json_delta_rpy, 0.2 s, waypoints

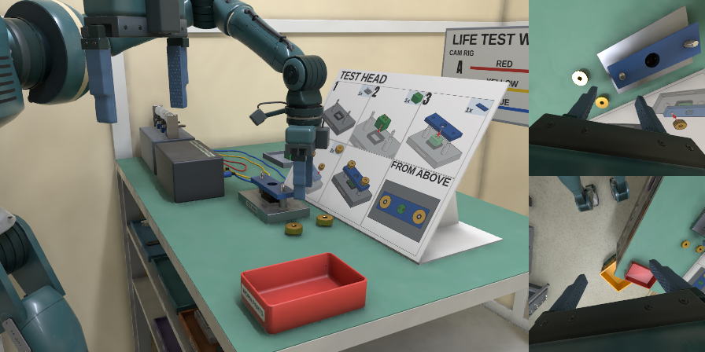R 415 42 1109, 0 0 -100, 0 100 0, 110. L 466 397 913, 1 0 -100, -22 98 0, 67. Base. Camera 776 -363 1178, -44 85 -29, 89 46 -1

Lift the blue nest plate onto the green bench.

{"right": {"position": {"x": -0.2, "y": 0.1, "z": 0.1}, "rotation": {"roll": 0.0, "pitch": -0.1, "yaw": 0.0}}, "left": {"position": {"x": -39.0, "y": 10.2, "z": 14.0}, "rotation": {"roll": 0.4, "pitch": 0.3, "yaw": -26.0}}, "base": {"forward": 0.1, "left": 0.0, "turn_left": 0.0}}
